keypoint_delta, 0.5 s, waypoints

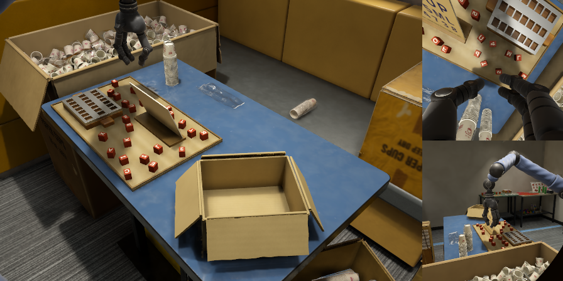R -281 581 1217, -3 100 0, -91 -3 41, 29, tips 0 -28 177, 15 23 178, -15 23 178. Base. Camera 1492, 0 62 78, 100 0 0

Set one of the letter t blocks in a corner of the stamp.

R528568488491500504509501496t500505500i500500500m500500500 B500500500
